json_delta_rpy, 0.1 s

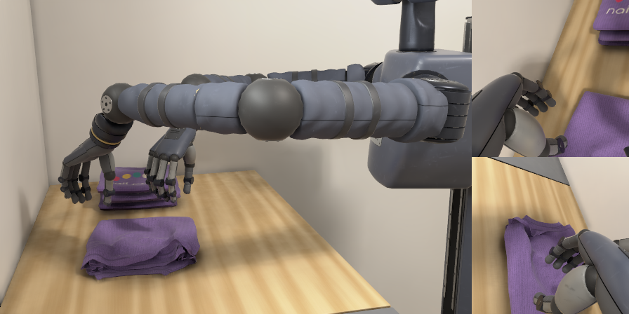R 541 129 901, 0 0 -100, 40 92 0, 44, tips 15 17 124, 21 76 125, 4 76 125, -13 77 122, -28 79 109. L 701 169 902, -1 0 -100, -87 49 1, 44, tips 15 -17 124, 21 -76 126, 4 -76 125, -12 -77 122, -28 -78 109. Base. Camera 349 1184 1226, 7 -97 -23, -100 -7 -2

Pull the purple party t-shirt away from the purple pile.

{"right": {"position": {"x": 2.4, "y": -9.9, "z": -1.4}, "rotation": {"roll": 0.0, "pitch": 0.0, "yaw": 2.8}}, "left": {"position": {"x": 1.0, "y": -10.9, "z": -1.4}, "rotation": {"roll": 0.0, "pitch": 0.0, "yaw": -2.7}}}
